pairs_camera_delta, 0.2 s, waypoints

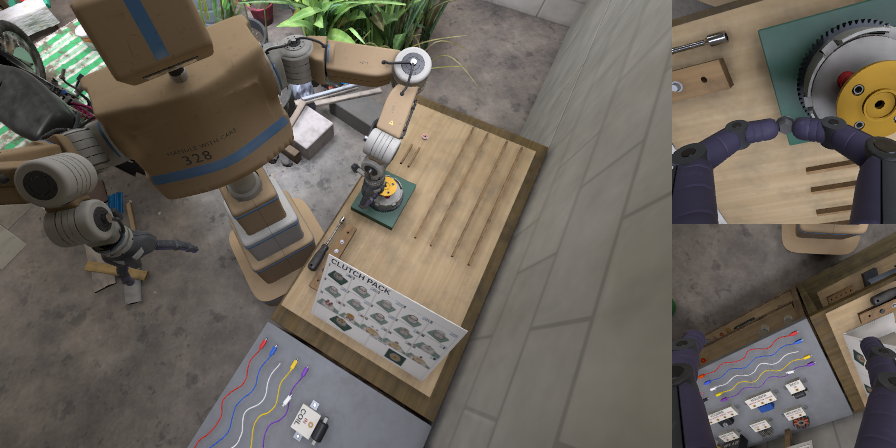R -385 90 724, 4 39 92, 87 -47 16, 126, tips 0 -74 146, 0 74 147. L 119 -77 1101, 4 39 92, 66 -70 27, 9, tips 0 14 130, 0 -12 131. Base. Camera 1961, -4 -39 -92

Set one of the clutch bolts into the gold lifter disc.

R: position x=+0 y=+0 z=+0 | L: position x=+14 y=-16 z=-2 rotation rx=-1.0 ry=-10.0 rz=-23.7 grip=-9 thumb thumb_x=+0 thumb_y=-6 thumb_z=-3 index index_x=+0 index_y=+9 index_z=-5 | base forward=+0 left=+0 turn_left=+0.0
